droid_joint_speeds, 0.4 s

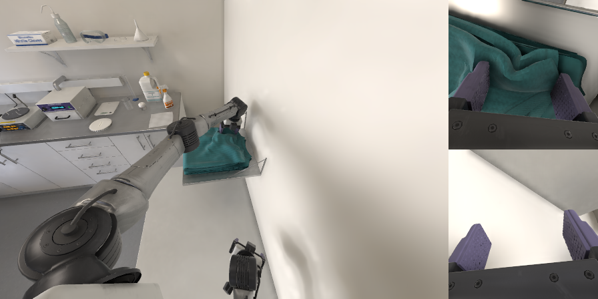R joints 2 -3 -52 113 -11 -93 23, 330 81 292, 39 19 -90, -43 90 0, 94. L joints 70 44 -65 38 59 -92 -124, 609 585 408, -14 21 -97, 88 -41 -22, 80. Torso joints 602. Base. Head 54 49. Camera 206 64 989, 38 54 -75, 81 -58 0

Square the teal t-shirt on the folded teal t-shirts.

[0.00, 0.00, 0.00, 0.00, 0.00, 0.00, 0.00, 0.00, 0.03, -0.05, -0.01, -0.10, -0.01, 0.01, -0.04, 0.09, 0.000, 0.000, 0.000, 0.000, 0.00, 0.00]
